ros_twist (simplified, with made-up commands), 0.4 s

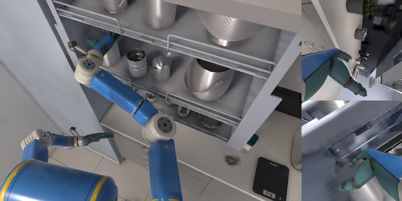R 696 210 723, 74 63 -23, 66 -74 10, 80, tips 16 -1 124, 21 69 125, 5 118 122. L 492 244 148, -2 -86 51, -62 41 66, 96, tips 15 13 123, 22 -106 124, 4 -107 125. Base. Camera 72 -205 1264, 54 19 -82, 27 -96 -4

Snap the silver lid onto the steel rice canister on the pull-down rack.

right_twist: {linear: {x: 0.001, y: 0.000, z: 0.017}, angular: {x: 0.00, y: 0.00, z: 0.00}}
right_gripper: {position: 0.065}
right_thumb: {thumb_x: 0.000, thumb_y: 0.000, thumb_z: 0.000}
right_index: {index_x: 0.000, index_y: 0.000, index_z: 0.000}
right_middle: {middle_x: 0.000, middle_y: 0.000, middle_z: 0.000}
left_twist: {linear: {x: 0.000, y: 0.000, z: 0.000}, angular: {x: 0.00, y: 0.00, z: 0.00}}
left_gripper: {position: 0.096}
left_thumb: {thumb_x: 0.000, thumb_y: 0.000, thumb_z: 0.000}
left_index: {index_x: 0.000, index_y: 0.000, index_z: 0.000}
left_middle: {middle_x: 0.000, middle_y: 0.000, middle_z: 0.000}
cmd_vel: {linear: {x: 0.000, y: 0.000}, angular: {z: 0.000}}
